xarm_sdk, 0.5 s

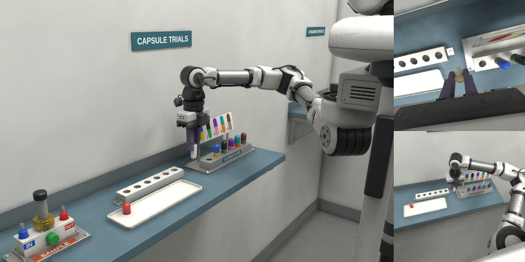R 676 100 100, -1 1 -100, 1 -100 -1, 19. Base. Camera -37 940 484, 61 -74 -29, -77 -64 0
arm.set_servo_cartesian([675.6, 99.9, 100.1, -179.7, 0.4, 0.7])
arm.set_gripper_position(147)
base.move(0.0, 0.0, 0.0)

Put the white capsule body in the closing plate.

arm.set_servo_cartesian([664.6, 36.0, 98.1, -179.8, 0.5, 0.7])
arm.set_gripper_position(125)
base.move(0.0, 0.1, 0.0)
